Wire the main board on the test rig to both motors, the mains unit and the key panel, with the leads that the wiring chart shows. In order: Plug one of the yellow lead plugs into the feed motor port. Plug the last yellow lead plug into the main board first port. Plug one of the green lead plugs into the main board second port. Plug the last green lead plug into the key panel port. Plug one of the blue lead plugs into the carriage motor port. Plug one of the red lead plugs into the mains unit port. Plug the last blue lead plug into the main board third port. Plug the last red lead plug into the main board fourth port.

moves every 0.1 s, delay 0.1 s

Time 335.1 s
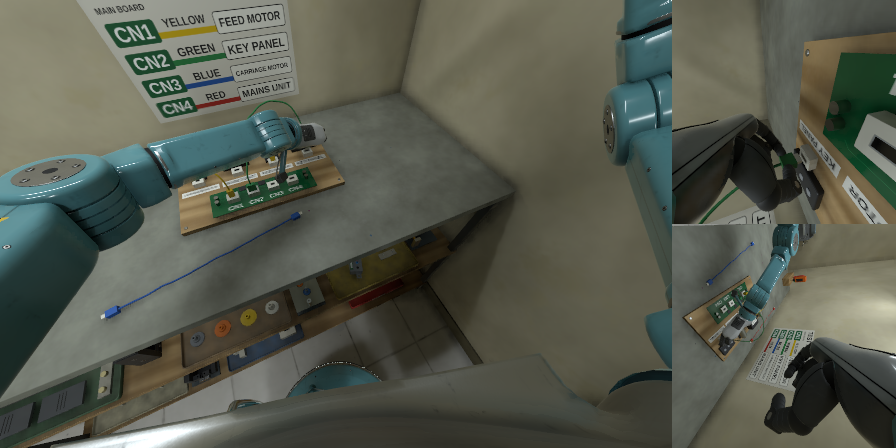C556 R533519375490571570401500485016t517525607i517568608m507544574e589533307 L478600388470564571408501461007t519469607i518439608m507455563e425552292

L499506499
L500503500
L500502501
L501501502
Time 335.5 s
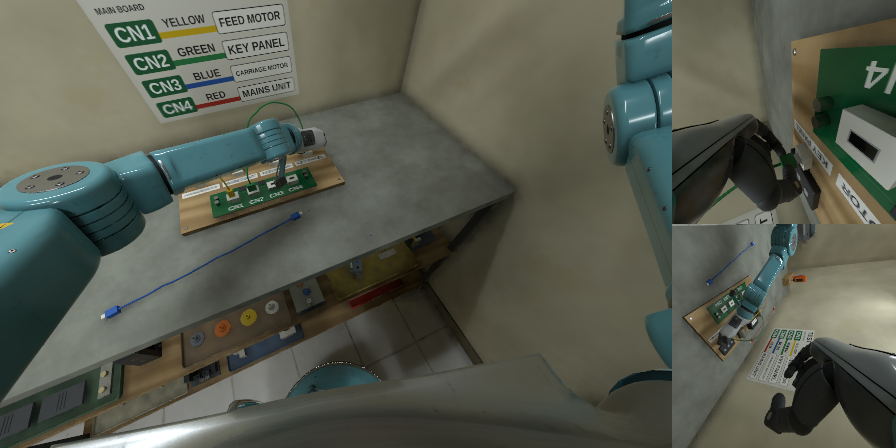C556 R533519375490571570401500485016t517525607i517568608m507544574e589533307 L478601388470561573407500463007t519469607i518439608m507455563e424554292

L501501502
L500501502
L500502501501501499500
L499503499502501498500
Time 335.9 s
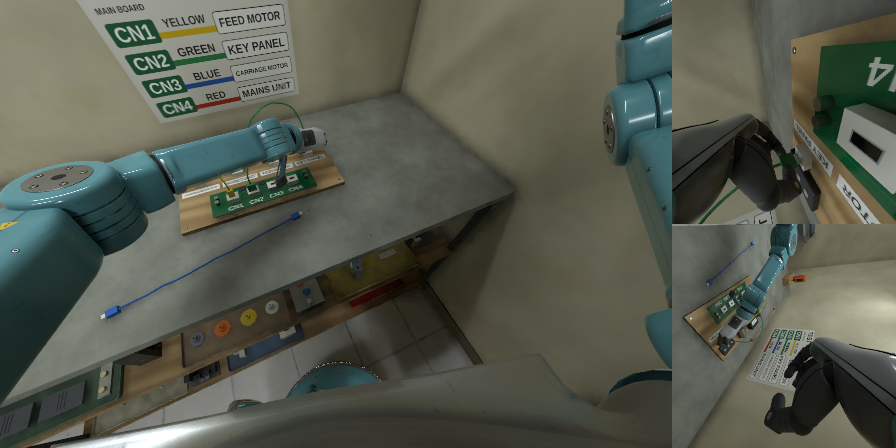C556 R533519375490571570401500485016t517525607i517568608m507544574e589533308 L478602388471561574407500463007t518469607i518439608m507455563e425554292

L500504498501496497500t500493497i501509496
L501505499501492498500t500491496i502510495
L501505500501495498500t501490495i502512494
L500506500501500498500t502488494i503513493
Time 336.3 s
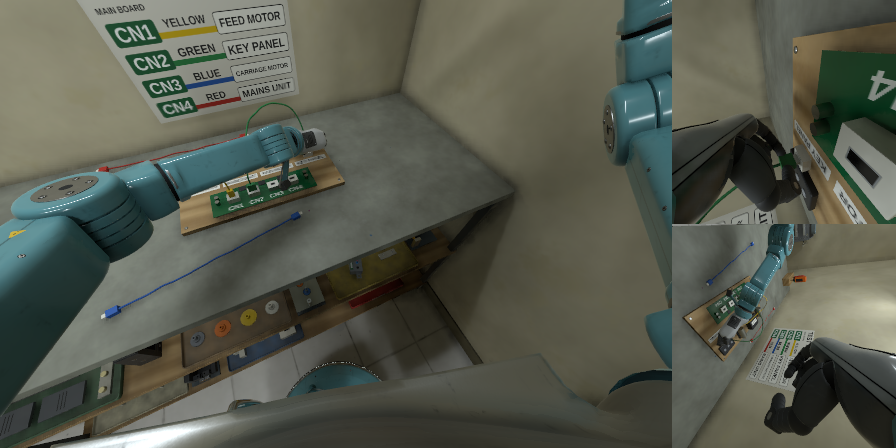C556 R533519375490571570401500485016t517525607i517568608m507544574e589533308 L478602388468561573410504457007t517469607i518439608m507455563e425558291

Lt503487493i503514492
Lt503486493i503516491
hold
hold
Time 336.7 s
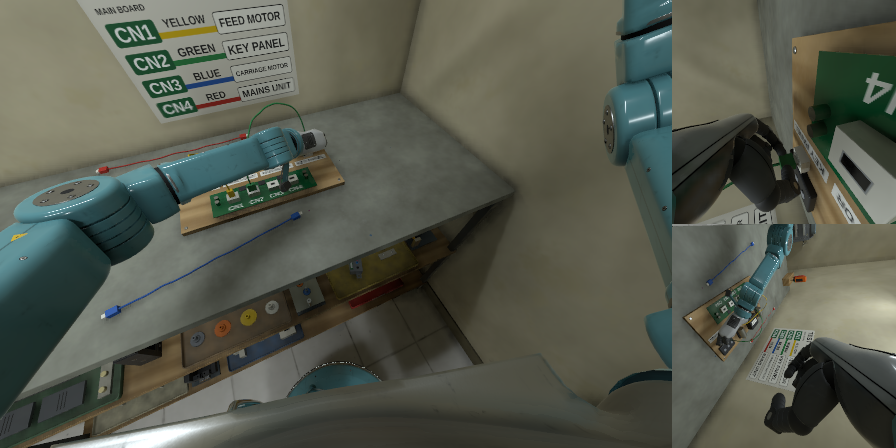C556 R533519375490571570401500485016t517525607i517568608m507544574e589533308 L478603388470561574409506459007t517469607i518439609m507455563e425558291

L500504500
hold
hold
L500504500498500499500
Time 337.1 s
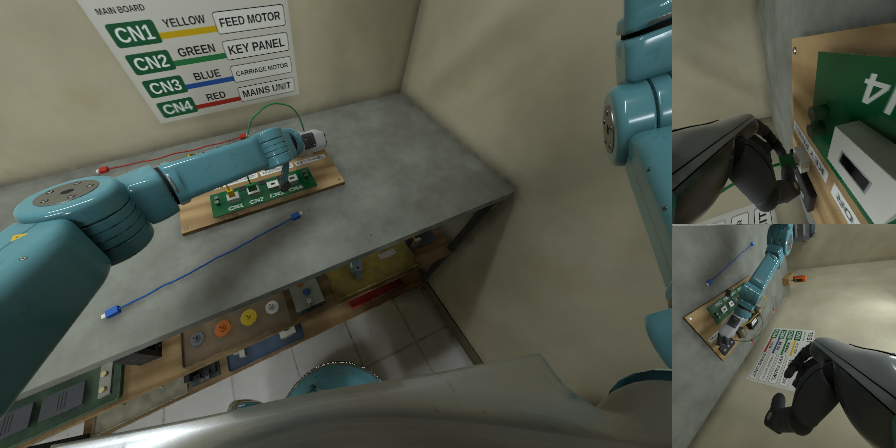C556 R533519375490571570401500485016t517525607i517568608m507544574e589533308 L479603388470561574409505459007t517469607i518439609m507455563e425558291

L499505501497500498500
L499507501
L500508500
L500510500
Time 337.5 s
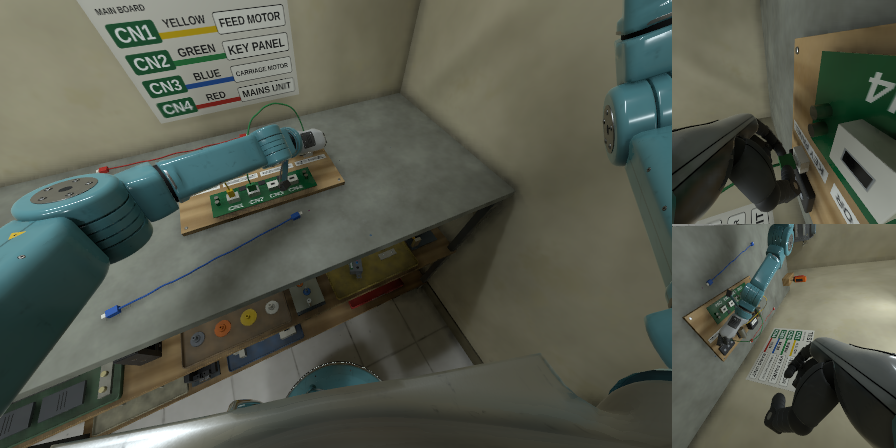C556 R533519375490571570401500485016t517525607i517568608m507544574e589533308 L478603388471563572409506459007t517469607i518439609m507455563e425558291

L500509500
hold
hold
L500504500498501502500t503489495i502512493e501493503
L499501501498503503500t501496498i501505498e501488504
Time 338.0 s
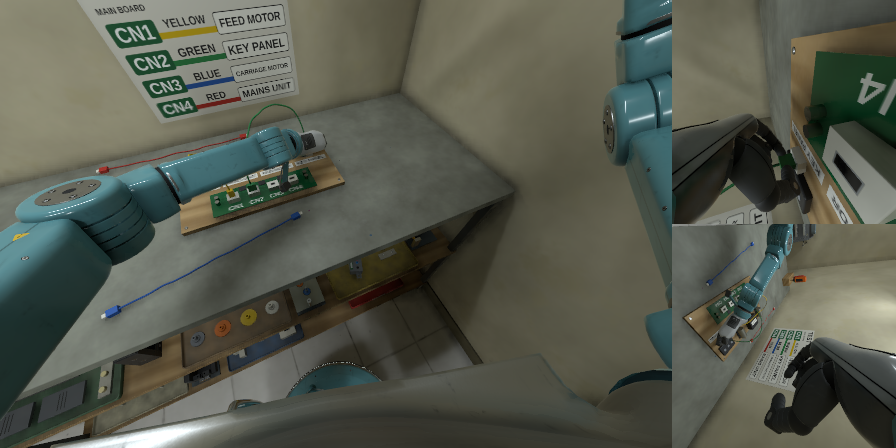C556 R533519375490571570401500485016t517525607i517568608m507544574e589533308 L478604388471563572409506459007t517469607i518439609m507455563e425557291

L499500501t500501500i500499500
hold
L500501501500500501500t499503501i500498500
L501499500t499503500i500498500
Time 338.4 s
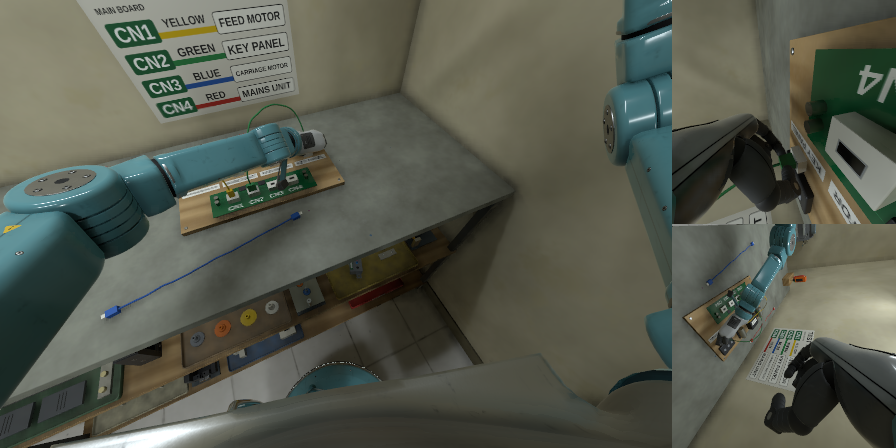C556 R533519375490571570401500485016t517525607i517568608m507544574e589533307 L478604388472563572408503461009t517470607i518437609m507455563e425555291

L503492494t499506500i499493500m500501502
L505486487t500504499i499495499m500501506
L507481479t501501500m500502507
L510479474m500501507
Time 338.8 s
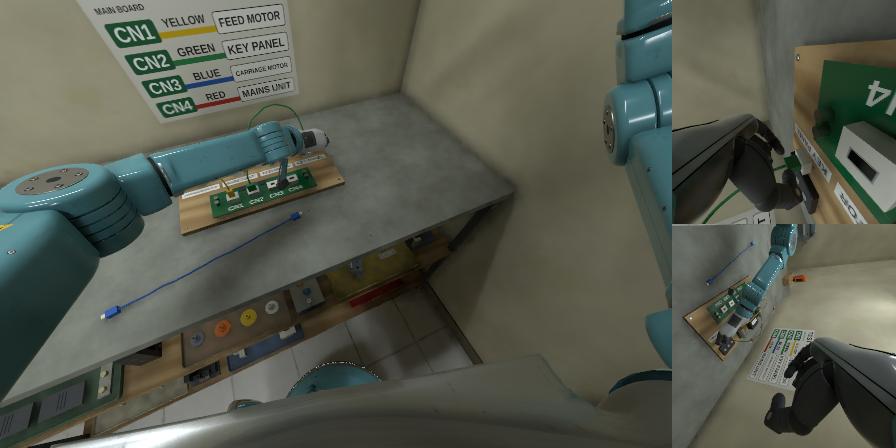C556 R533519375490571570401500485016t517525607i517568608m507544574e589533307 L480600384471563572408503461017t516476606i517431608m507456567e421553291

L512477471m500500505
L512478470499499500500m500499504
L509479471496496498500
L506481474493492497500e496488501
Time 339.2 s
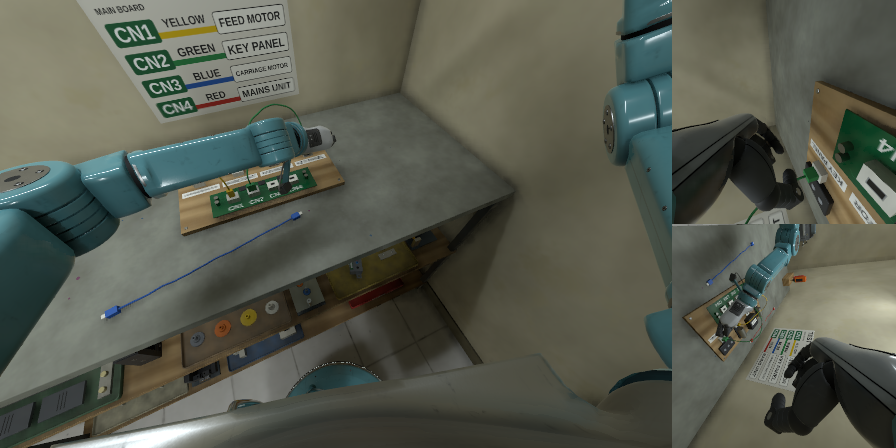C556 R533519375489571570401500485016t517525607i517568608m507544574e589533307 L484591372471564571408503460016t517475607i517431608m507457574e416551290

L501484481490489495500e501487503
L498488487489487494500e503489503
L495491490488486493500
L494491490489486493500
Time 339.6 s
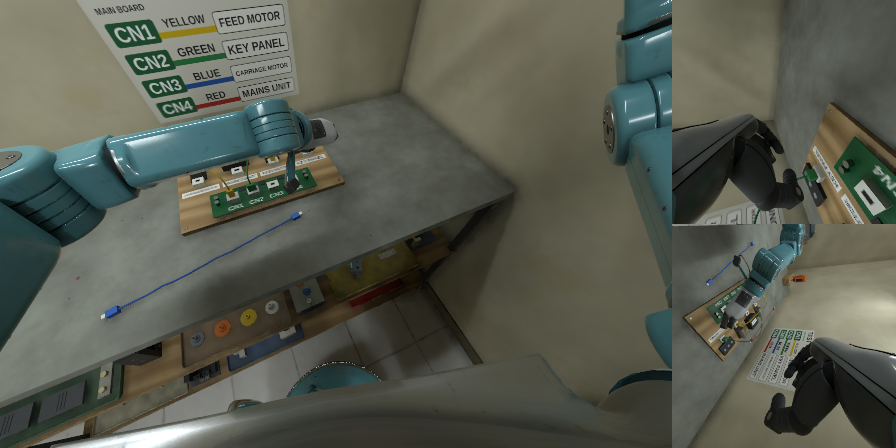C556 R533519375490571570401500485016t517525607i517568608m507544574e589533307 L484585364466575557416503445016t517475607i517431608m507456574e416546291

L494492490489486492500
L494493489489486491500
L493494489490486491500
L493495489491486491500
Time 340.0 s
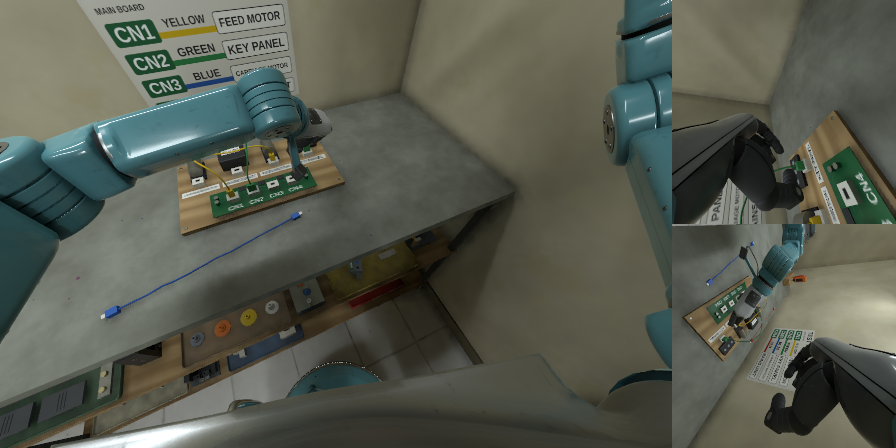C556 R533519375490571570401500485016t517525607i517568608m507544574e589533307 L482582359466587537429502429016t517475607i517431608m507456574e416545291

L493496488491486490500
L492497488492486490500
L492498488492486489500
L492498488493486489500
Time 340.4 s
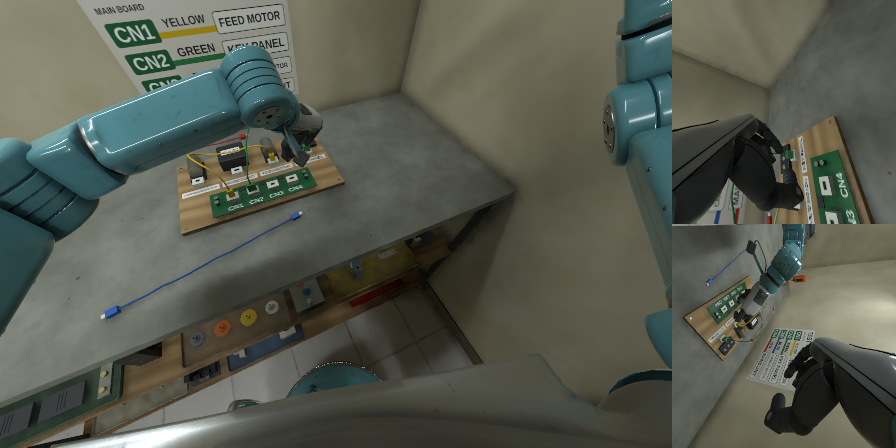C556 R533519375490571570401500485016t517525607i517568608m507544574e589533307 L479581353474595519446502416016t517475607i517431608m507456574e414546290

L492498487493486489500
L492499487494486488500
L491500487495485488500
L491501487495486488500e486506492
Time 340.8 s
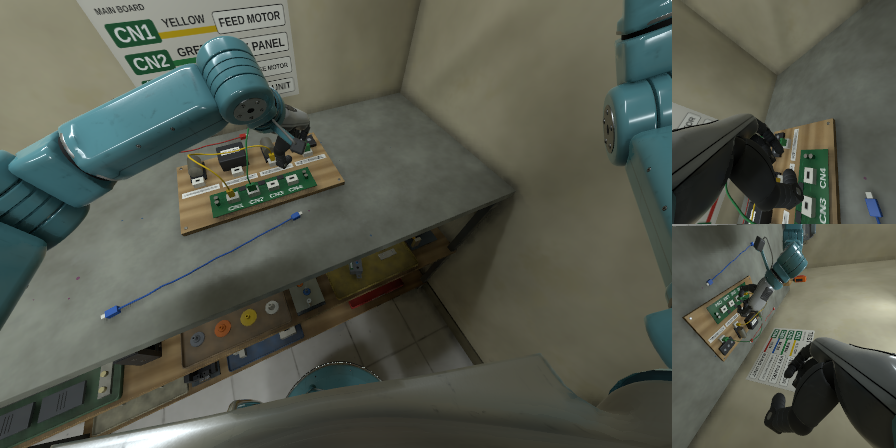C556 R533519375489571570401500485016t517525607i517568608m507544574e589533307 L476580347488599506464502407016t517475607i517431608m507456574e409549287

L491502487496486488500
L492502487497486487500
L492503486497486487500
L491503486498486487500
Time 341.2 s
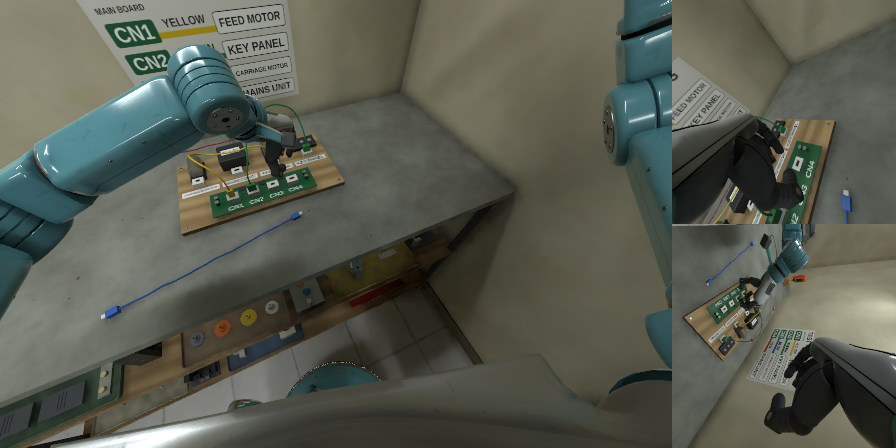C556 R533519375489571570401500485016t517525607i517568608m507544574e589533307 L473581341506600500485501401016t517475607i517431608m507456574e403553283

L491505487499486487500
L492507487499486487500
L492508487500486487500
L493509487501486487500
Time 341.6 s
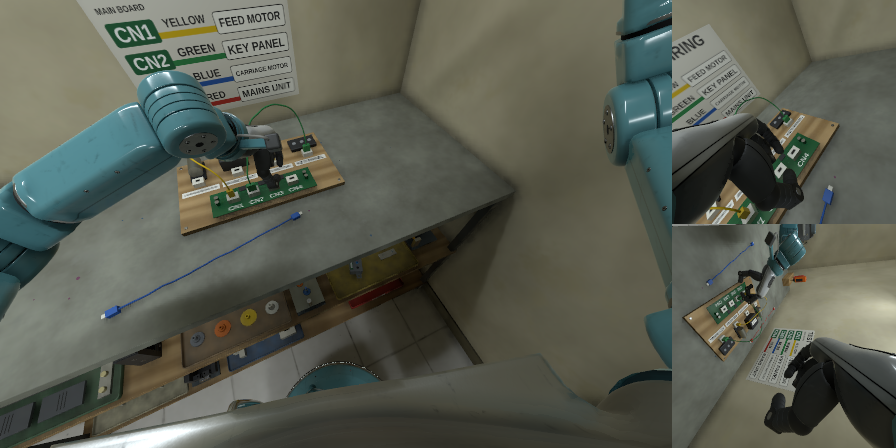C556 R533519375489571570401500485016t517525607i517568608m507544574e589533307 L470583336525597502506501400016t517475607i517431608m507456574e397560276

L493510487502486487500
L493511488502486488500
L493512489503485488500e489515480
L494513489504485488500
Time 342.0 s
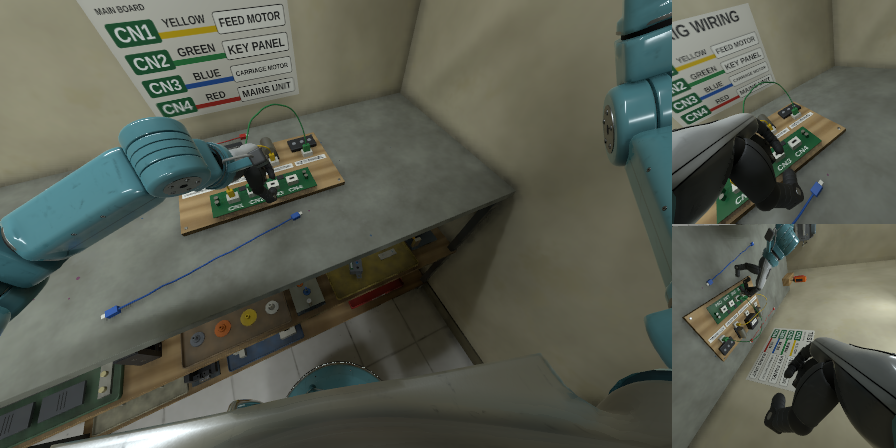C556 R533519375489571570401500485016t517525607i517568608m507544574e589533307 L468586331539592510524501403016t517475607i517431608m507456574e393566270

L495514488504486488500
L495514489505486488500
L497517491505487488500
L499521493505488490500
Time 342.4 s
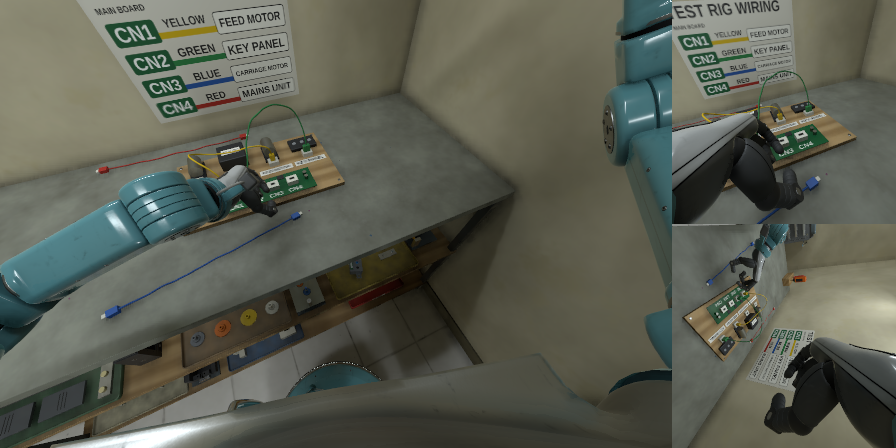C556 R533519375489571570401500485016t517525607i517568608m507544574e589533307 L466592327552581527546500411016t517475607i517431608m507456574e389576258

L505525498504492494500
L509527503
L507519504
hold
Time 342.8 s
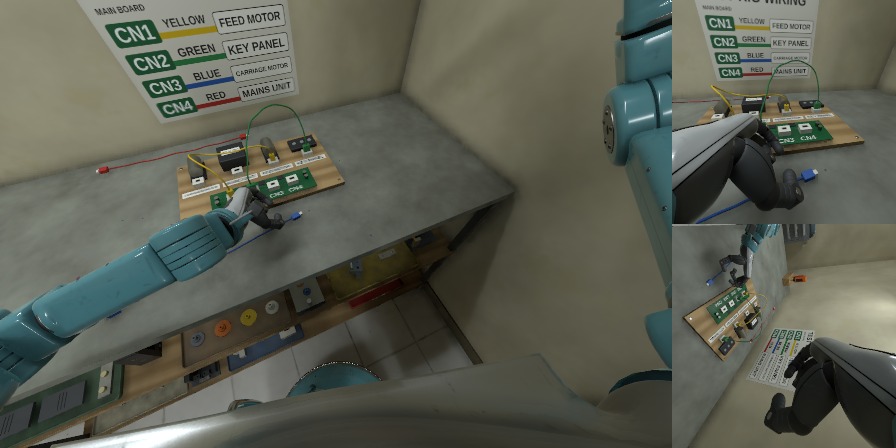C556 R533519375490571570401500485016t517525607i517568608m507544574e589533307 L468602327555575536554500416016t517475607i517431608m507456574e393583254

hold
L500500500
hold
L506504504500499500500e505501506
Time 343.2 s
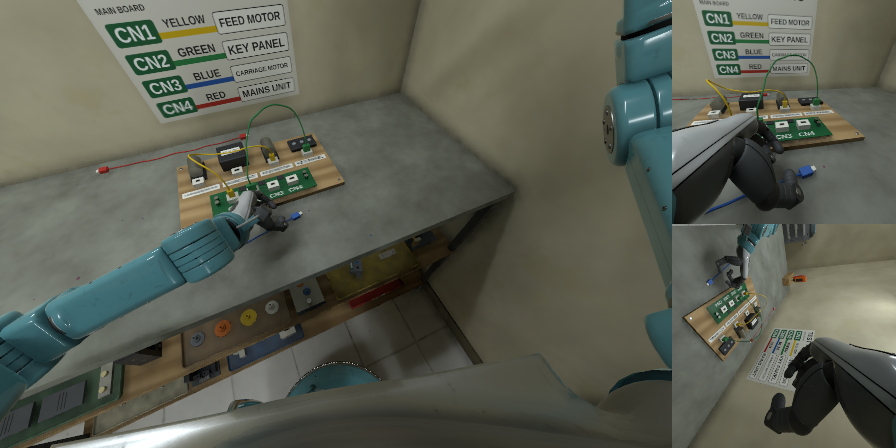C556 R533519375490571570401500485016t517525607i517568608m507544574e589533307 L468603327555576536554500416016t517475607i517431608m507456574e393583254

L516511510500498500500e516507512
L520516512
L515517509500499500500
L507516504
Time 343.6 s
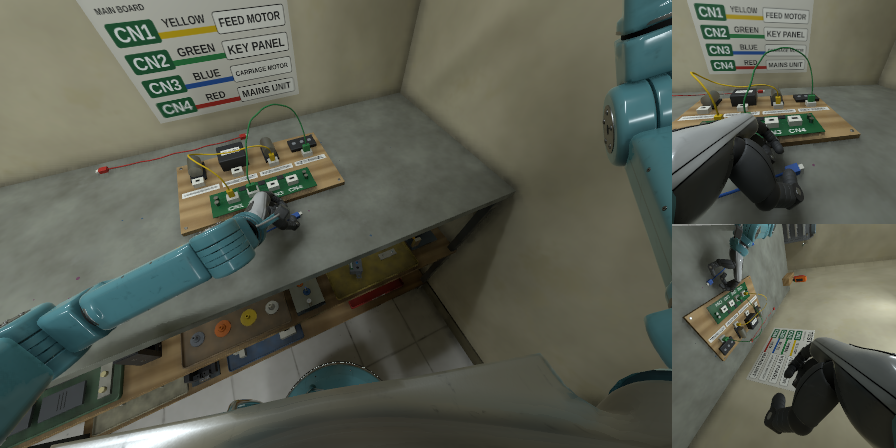C556 R533519375490571570401500485016t517525607i517568608m507544574e589533307 L475609331554576537556500417016t517475607i517431608m507456574e399586258

L502515501
L500511500
hold
hold
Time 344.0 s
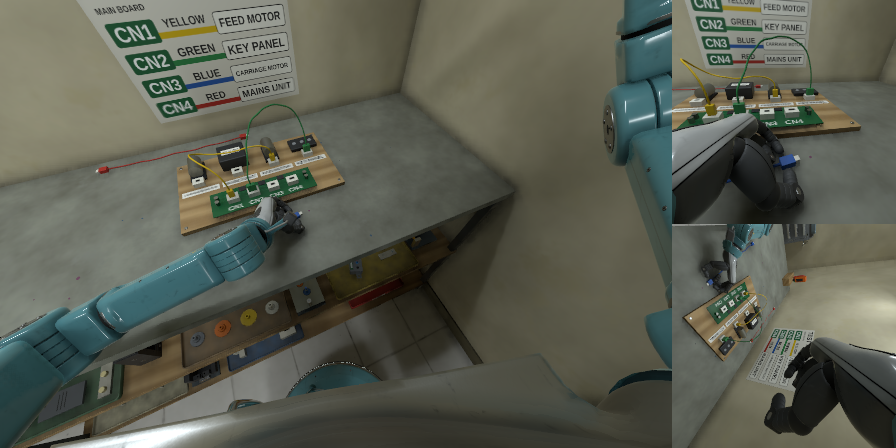C556 R533519375490571570401500485016t517525607i517568608m507544574e589533307 L475613331554575537556500417016t517474607i517431608m507456574e400588257

hold
Lt500495500i501505500
hold
Li501505500
Li500505500
L500501500i500505500
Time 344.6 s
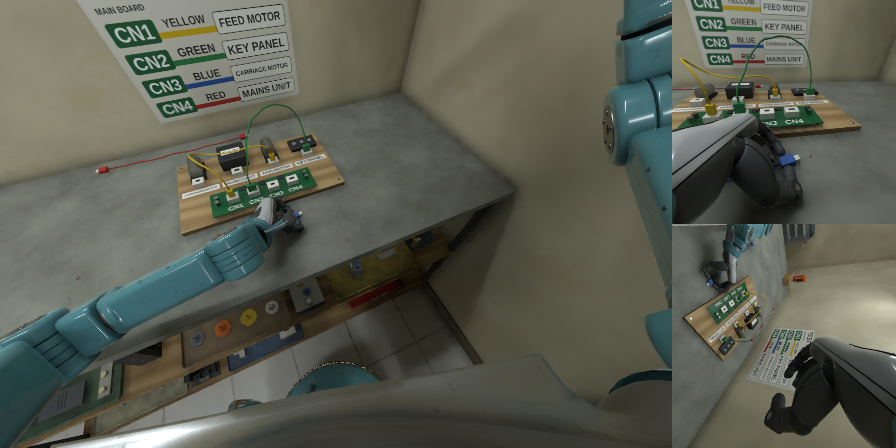C556 R533519375490571570401500485016t517525607i517568608m507544574e589533307 L475613331554575537556500417009t518470607i518437608m507456574e400588257

Lt499498500i500505500
Lt500497500i501505500
Lt500496500i501505500
Lt500498499i501503499
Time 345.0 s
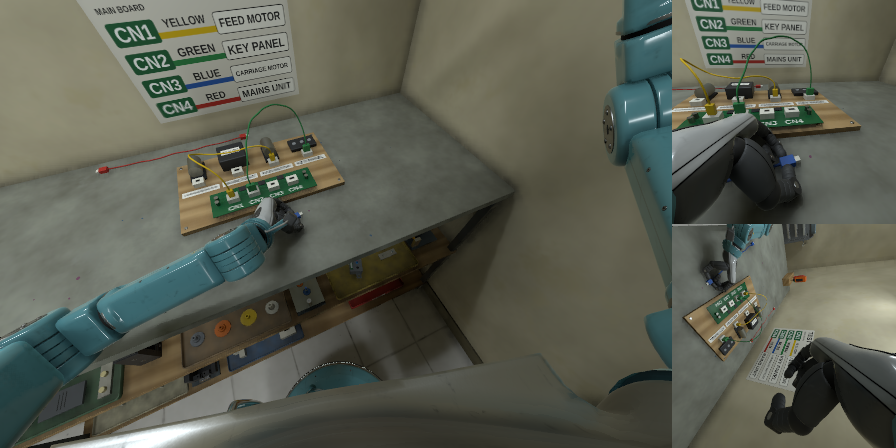C556 R533519375490571570401500485016t517525607i517568608m507544574e589533308 L475613331554575537556500417004t518468607i518442608m507456574e400588257

Lt500492496i501508496m500500498
L500498500t501486493i503513492m500500497
L500494500t501484492i503515491m500500497
L498486499t501486493i503514492m500500497
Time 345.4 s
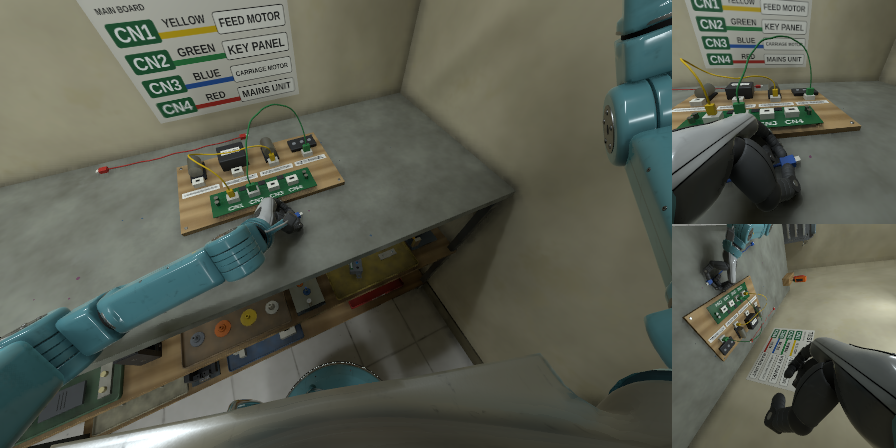C556 R533519375490571570401500485016t517525607i517568608m507544574e589533307 L475612331554576537556500417003t518467607i518443608m507456572e400588257

L495477497t500490495i502510494m500500497e493491506
L495478496t500493496i502508495m500500497e492490505
L497488498m500500497
Lm500500497
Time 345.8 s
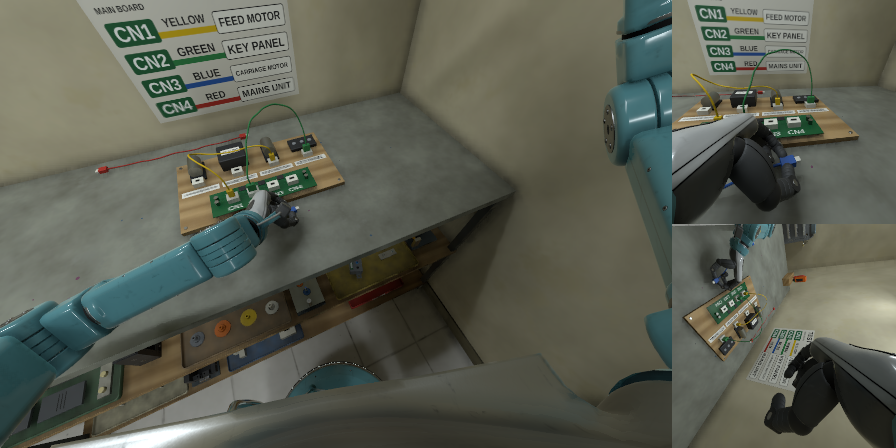C556 R533519375490571570401500485016t517525607i517568608m507544574e589533307 L474605330554575537556500417003t518467607i519443609m507456568e398585259

Lm500500497
L500500500
L499499500499501500500i501508496m500500497
L494494498498505503500
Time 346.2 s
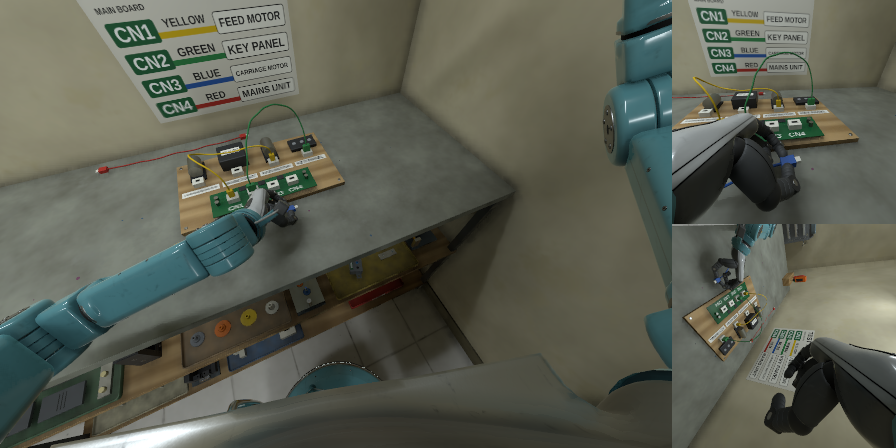C556 R533519375490571570401500485016t517525607i517568608m507544574e589533307 L474604330554576536555500417003t518467607i519443609m507456564e398584259

L488490496496509507500
L484487494495513510500
L483485493494515512500
L482485493494515512500t501492496i501509495m500499500
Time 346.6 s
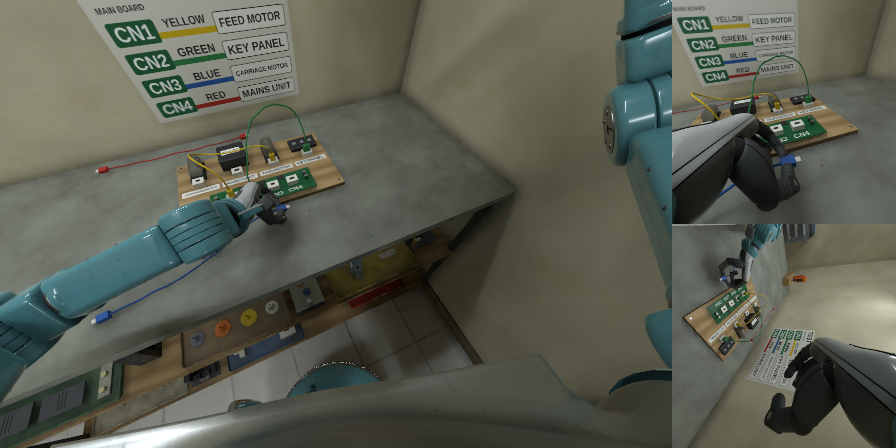C556 R533519375490571570401500485016t517525607i517568608m507544574e589533307 L467600327549584522541501409003t518467607i519442609m507456563e391576260

L482486494495515512500
L480487494496515512500t501493496i501508495
L479488495497515513500
L479490495498515513500
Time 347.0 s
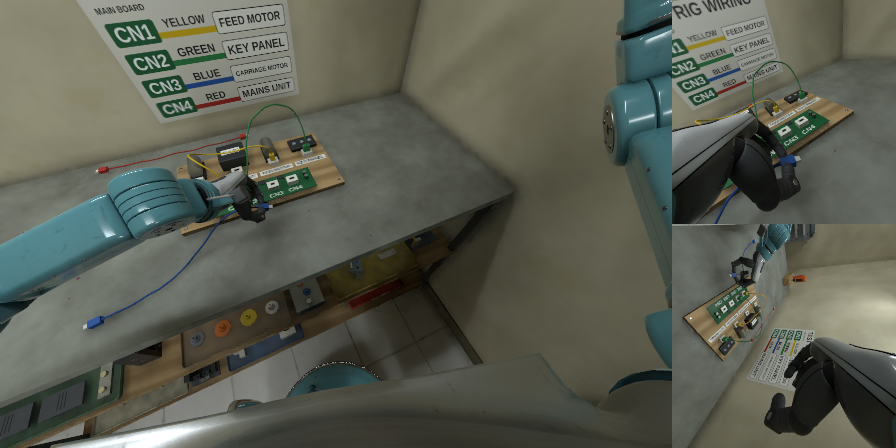C556 R533519375490571570401500485016t517525607i517568608m507544574e589533307 L460595325538592509523501403003t519467607i518442609m507455563e385568260

L479492496498515513500
L478494496499515513500
L478495497500515513500
L477495497501515514500
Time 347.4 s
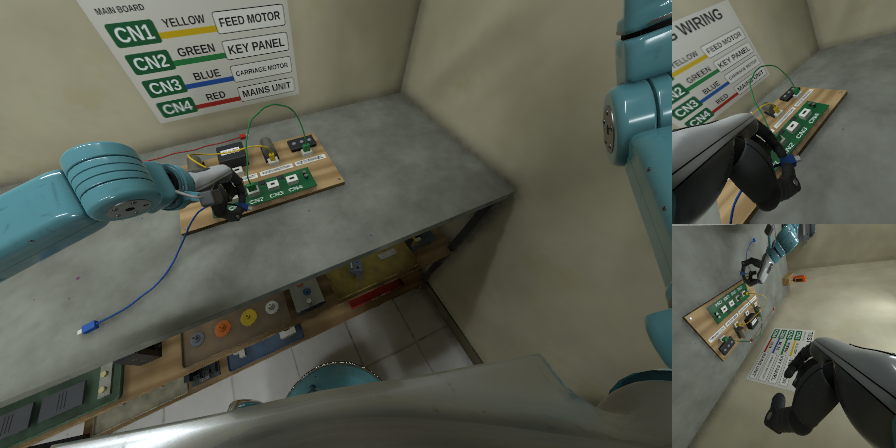C556 R533519375490571570401500485016t517525607i517568608m507544574e589533307 L450592322521598501501501400003t519467607i518442609m507455563e380560258

L477496497501515514500
L477497497502515513500
L477498497503515513500e490486488
L477498497504515513500
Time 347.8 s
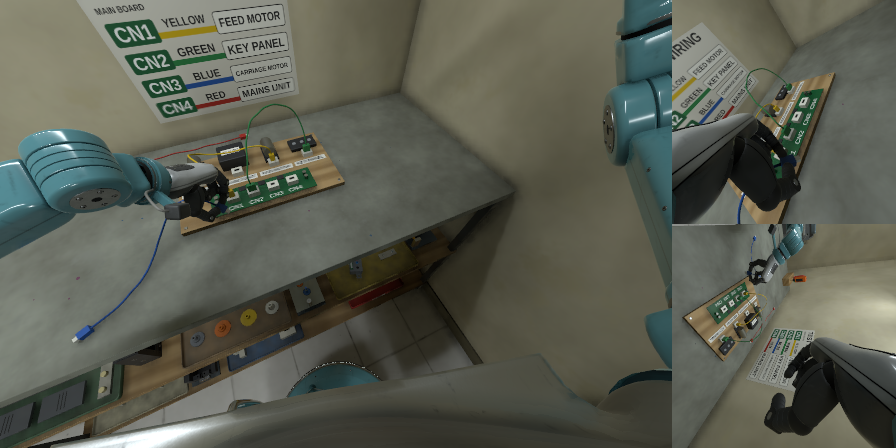C556 R533519375490571570401500485016t517525607i517568608m507544574e589533307 L439591321499600502476502403003t519467607i518442609m507455563e375553253

L477498498504514513500
L477499499505514512500
L477499500506515512500
L477499501506515512500
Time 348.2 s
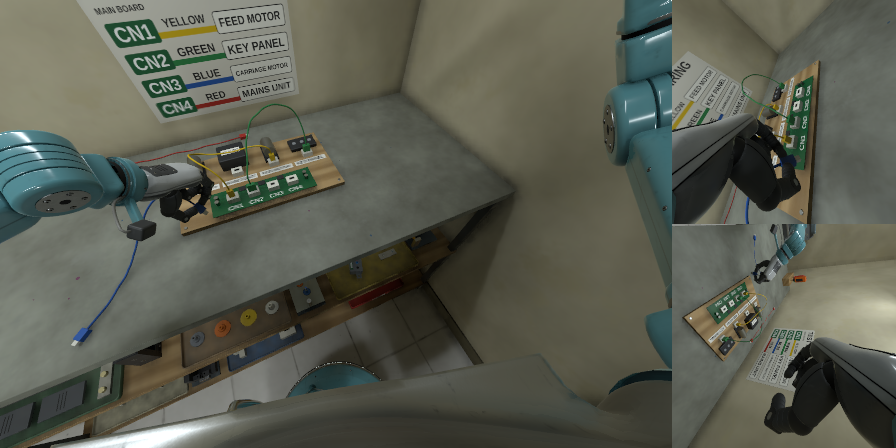C556 R533519375489571570401500485016t517525607i517568608m507544574e589533307 L428590321483598512455503411003t519467607i518442609m507455563e371549246

L477499502507515511500
L477500505508514511500
L477500507509514511500t500492496i502509495
L479500509509514510500t500493497i502508496
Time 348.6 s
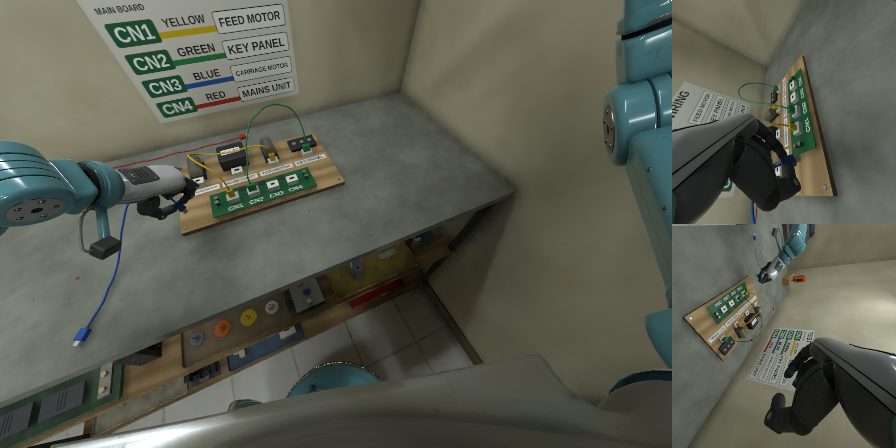C556 R533519375489571570401500485016t517525607i517568608m507544574e589533307 L418589323471592528437503422003t519467607i519443609m507455563e368547238

L480500511509515509500t500492496i502509495
L481500514510515509500t500491495i501510494
L482501516511514509500t500492496i501509495
L485501517512514508500t500493497i501508496
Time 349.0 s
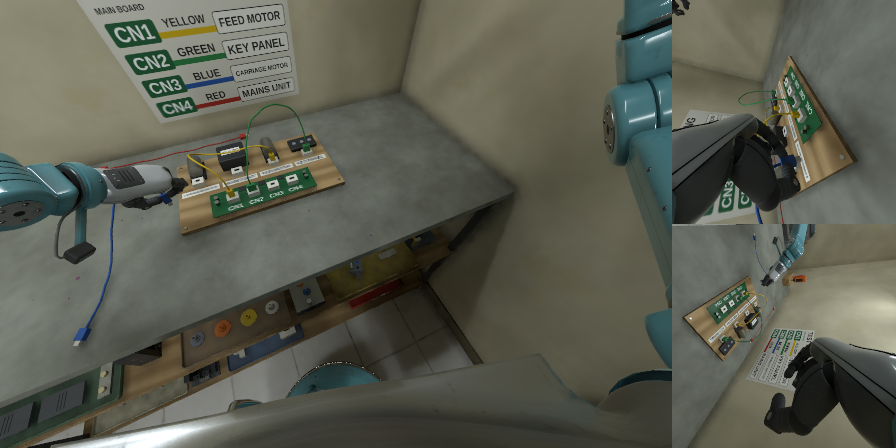C556 R533519375490571570401500485016t517525607i517568608m507544574e589533307 L410589330467582547422504438003t519467607i519443609m507455563e367545234

L487501519512514508500
L488502520512514507500i500508495
L491503523512514506500
L499504534509510504500
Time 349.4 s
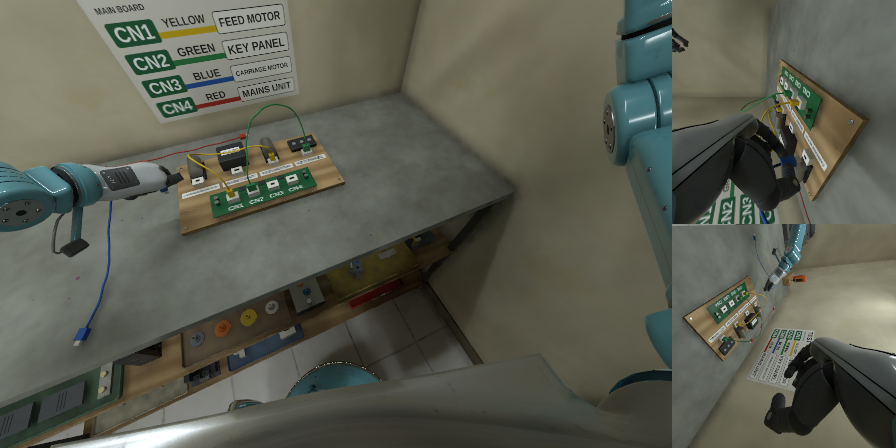C556 R533519375490571570401500485016t517525607i517568608m507544574e589533307 L405589339472569566410505456003t518467607i518443609m507455563e367546234

L507507545506505502500
L512514544t500492496i502509495e515513540
L512520534501501500500t500491495i502510494
L507521519t501489494i503511493
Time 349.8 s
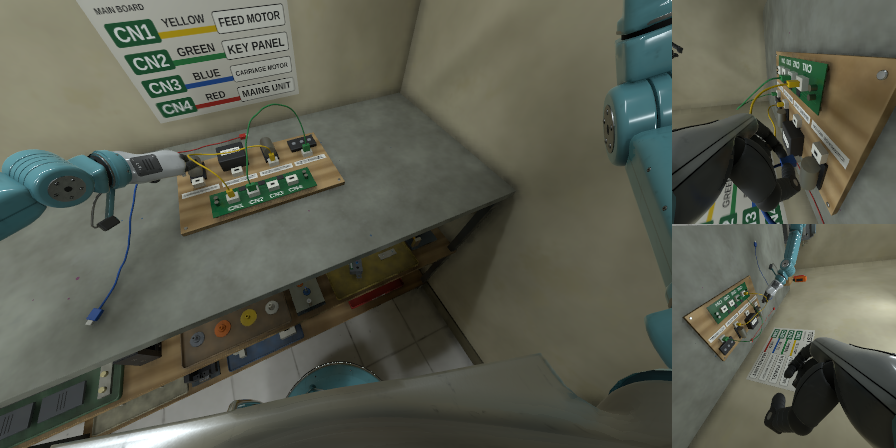C556 R533519375490571570401500485016t517525607i517568608m507544574e589533307 L409595356474565571408506461003t518467607i518443609m507455563e373552249

L503520507t501487493i503513492
L500512501i501512493
Lt500493497i499508496m500500499
Lt500492496
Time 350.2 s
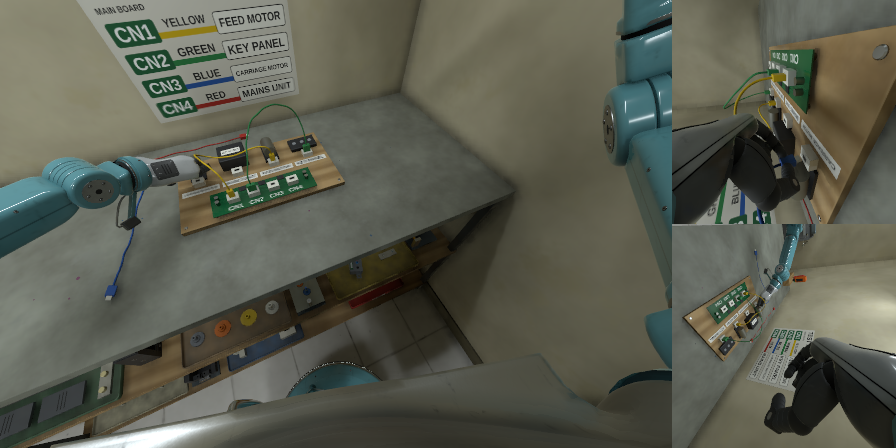C556 R533519375490571570401500485016t517525607i517568608m507544574e589533307 L410600358474565571408506461003t518467607i519442609m507455563e374554251

hold
hold
hold
hold
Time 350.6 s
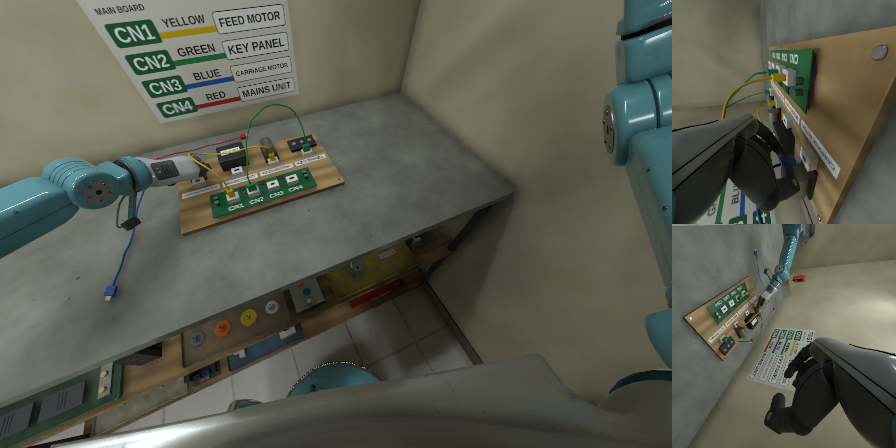C556 R533519375490571570401500485016t517525607i517568608m507544574e589533307 L410600358474565571408506461003t518467607i518443609m507455562e374554251

hold
hold
hold
hold
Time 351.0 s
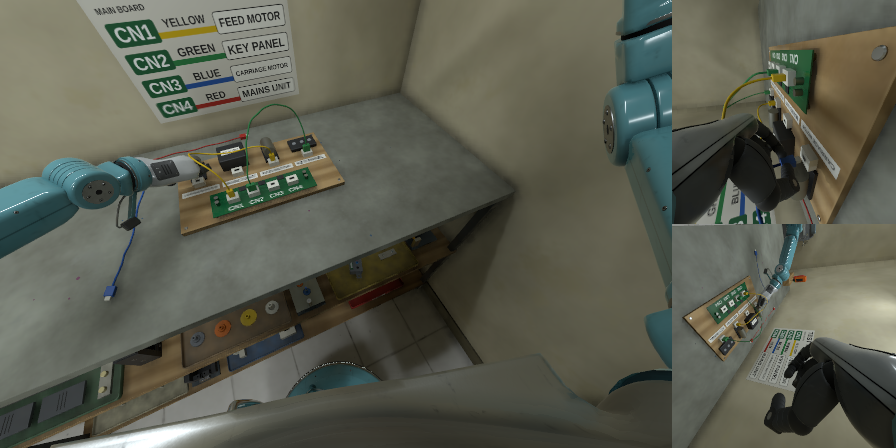C556 R533519375490571570401500485016t517525607i517568608m507544574e589533307 L410600358474565571408506461003t518467607i518443609m507455562e374554251

hold
hold
L500503499500501501500
L500505498500502503500
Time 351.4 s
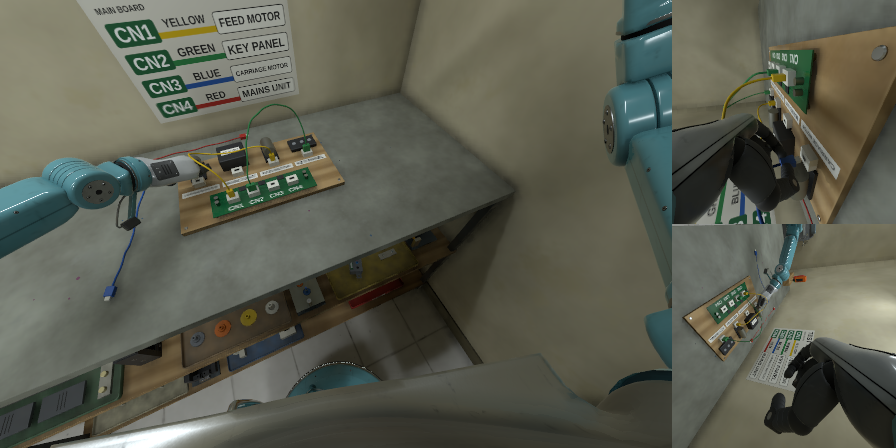C556 R533519375490571570401500485016t517525607i517568608m507544574e589533307 L410600358474565571408506461002t518466607i518443609m507455562e374554251

L500505498
L500503499500501501500
L500502501
L500501502
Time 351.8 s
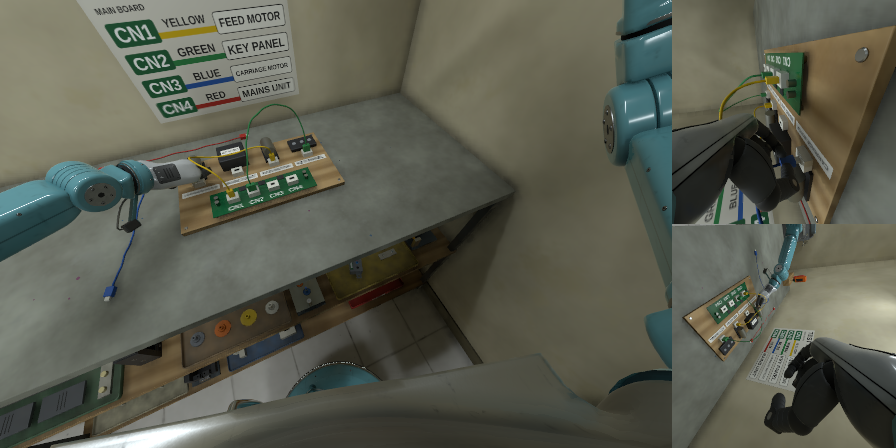C556 R533519375490571570401500485016t517525607i517568608m507544574e589533307 L410602358474564572407504463002t517466606i518443609m507455562e374554251

L501502503
hold
L500503500500501498500m500500501
L499503498501501497500i502509495
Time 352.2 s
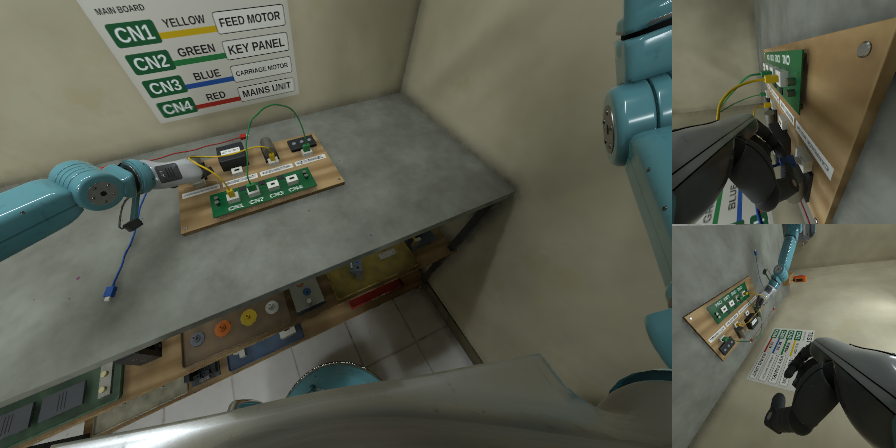C556 R533519375490571570401500485016t517525607i517568608m507544574e589533307 L410602358475565572407504464003t517466606i518443609m507455562e374554251

L500505498501496498500t502490495i502511494
L501505499501492498500t502489495i502512493
L501505500t503487494i503514492
L500506500500500498500t503486493i503515491
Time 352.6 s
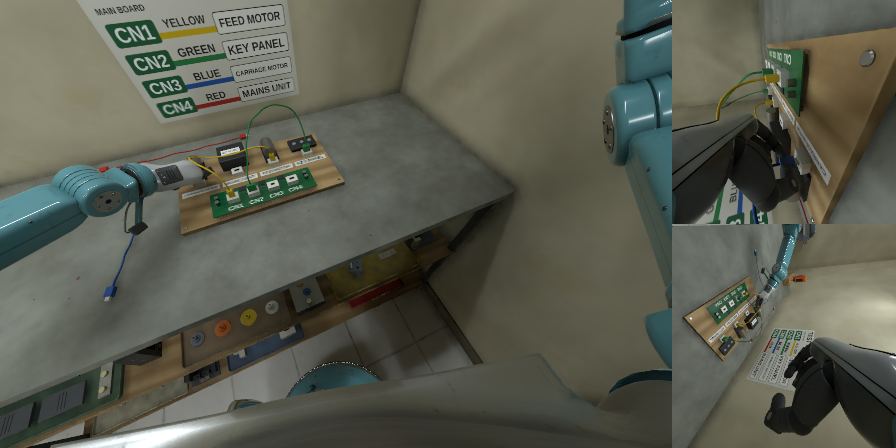C556 R533519375490571570401500485016t517525607i517568608m507544574e589533308 L410603358472564572410508458003t516466607i518442609m507455563e375557250

Lt503484492i503516490
hold
hold
L499505500498500498500i502516489e499494503
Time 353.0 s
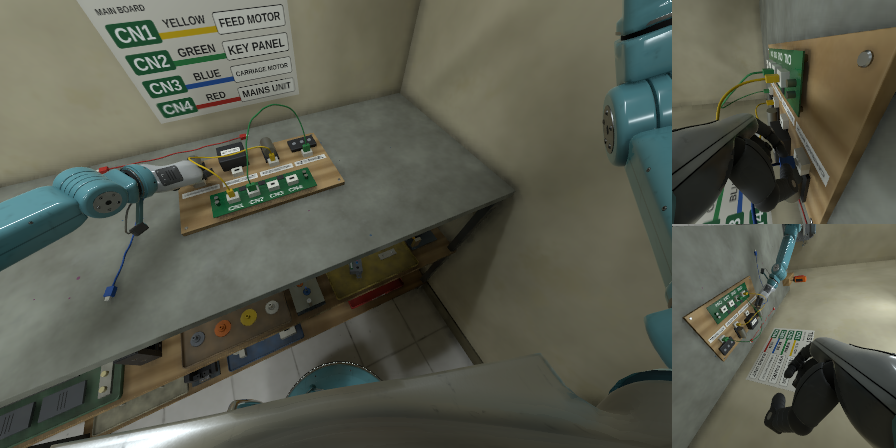C556 R533519375490571570401500485016t517525607i517568608m507544574e589533308 L410603358474564572409509459002t516466606i520443609m507455563e374556250

L498505500497500496500
L498507500
L499508500
L500510500499500500500
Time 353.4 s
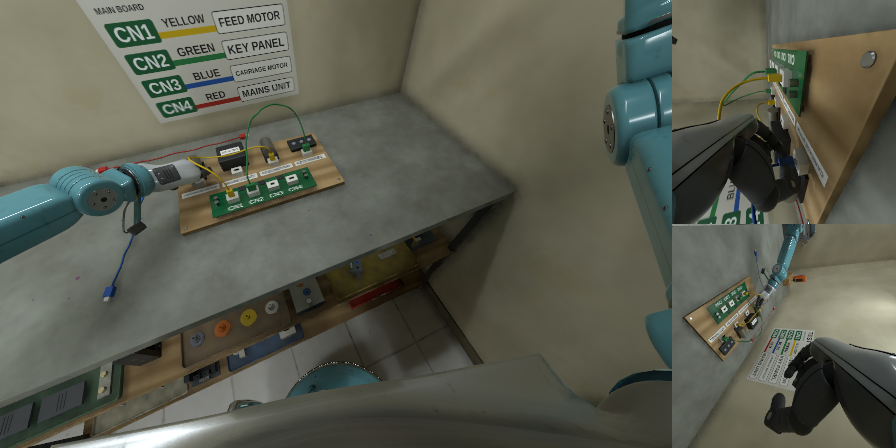C556 R533519375490571570401500485016t517525607i517568608m507544574e589533308 L410603358476567571410511459003t515466607i519442609m507455563e374554251

L500509500
Lt505484492
hold
hold
